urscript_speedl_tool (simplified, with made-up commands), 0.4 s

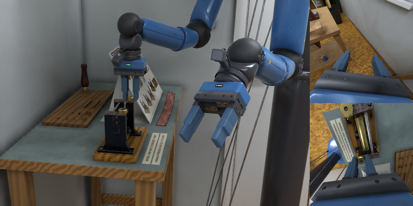R -73 355 1111, 0 100 0, -98 0 19, 24. L 92 283 638, -48 57 -67, -72 18 67, 66. Base. Camera 514, 0 32 95, 100 -1 0

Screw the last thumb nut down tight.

right: speedl(in_tool([0.000, 0.000, 0.000, 0.00, 0.00, 0.00]), a=5)
right: rq_move(164)
left: speedl(in_tool([0.000, 0.000, 0.000, 0.00, 0.00, 0.00]), a=5)
left: rq_move(76)
set_base([0.000, 0.000, 0.000])
